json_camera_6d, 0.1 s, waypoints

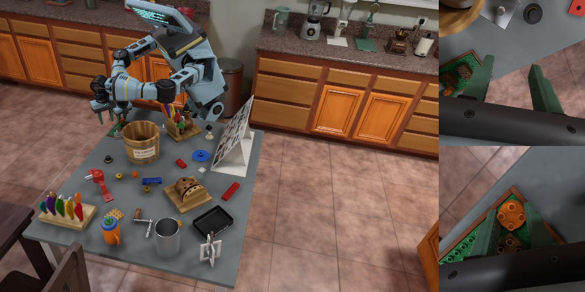R -606 -169 2004, -25 62 74, 69 -42 59, 31. L -577 -132 1653, -6 77 64, -81 34 -49, 44. Base. Camera 1202, 7 -77 -63
{"right": {"position": [-0.606, -0.169, 2.004], "rotation": [-0.677, -0.661, 0.323, 0.692, -0.422, 0.586], "gripper": 0.031}, "left": {"position": [-0.577, -0.132, 1.653], "rotation": [0.588, 0.544, -0.599, -0.807, 0.338, -0.485], "gripper": 0.044}, "base": [0.000, 0.000, 0.000]}

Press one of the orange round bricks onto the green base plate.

{"right": {"position": [-0.607, -0.167, 2.006], "rotation": [-0.682, -0.658, 0.318, 0.687, -0.428, 0.587], "gripper": 0.000}, "left": {"position": [-0.577, -0.132, 1.654], "rotation": [0.588, 0.544, -0.599, -0.807, 0.338, -0.485], "gripper": 0.044}, "base": [0.000, 0.000, 0.000]}
